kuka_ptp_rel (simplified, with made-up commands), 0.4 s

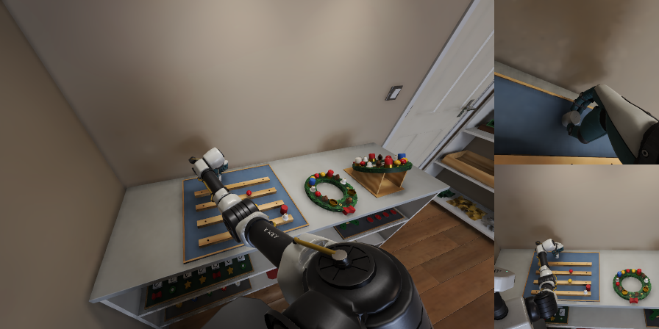R joints 49 9 46 -16 -63 39, 663 -390 865, 0 0 -100, 76 -65 0, 24, tips 15 26 124, 24 64 125, 6 64 125, -10 40 64, -21 39 58. Torso joints 359. Base. Camera 72 -61 1473, 58 -53 -63, -66 -75 2

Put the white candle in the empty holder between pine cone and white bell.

PTP_REL {A1 0.22, A2 0.17, A3 2.83, A4 0.55, A5 -2.88, A6 -1.06}
GRIP(7.9)
SET_thumb({thumb_x 0.9, thumb_y 2.9, thumb_z -1.6})
SET_index({index_x -0.1, index_y -1.9, index_z -0.4})
SET_middle({middle_x 0.1, middle_y -1.7, middle_z -0.8})
SET_ring({ring_x 0.1, ring_y -0.1, ring_z -2.6})
SET_little({little_x -0.4, little_y 0.0, little_z -1.2})
